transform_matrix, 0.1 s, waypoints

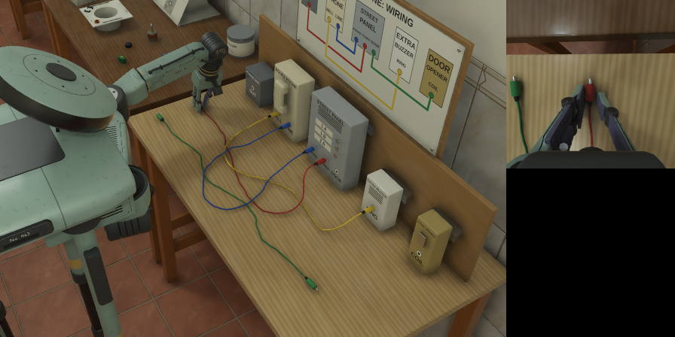R 659 453 21, -10 24 -97, 99 1 -10, 22. Base. Camera -34 -1025 1236, 38 63 -68, 86 -51 1
matrix: 0.017 0.995 -0.100 0.659 0.971 0.008 0.238 0.453 0.237 -0.101 -0.966 0.021; gripper: 0.022
base: 0.000 0.000 0.000

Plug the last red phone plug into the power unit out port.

matrix: 0.022 0.994 -0.103 0.659 0.971 0.004 0.241 0.453 0.240 -0.105 -0.965 0.021; gripper: 0.000
